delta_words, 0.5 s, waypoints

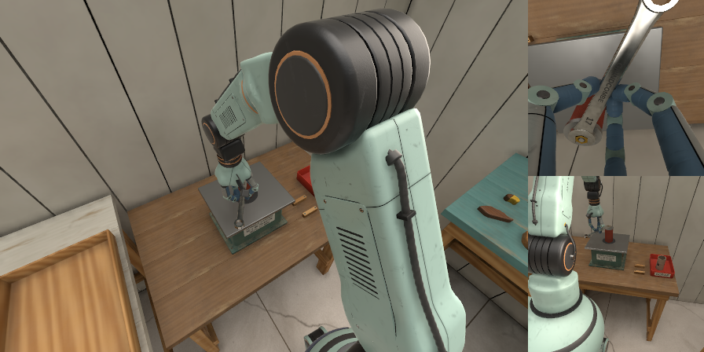R -80 552 442, 4 100 4, -100 3 9, 9, tips 0 -27 146, 5 0 145, -5 1 145. Base. Camera 821, 0 73 69, 100 0 0

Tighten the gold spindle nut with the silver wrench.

R left 29 up 1 away 7 cw 16 open 6t500523490i476489481m523488481 B499500500
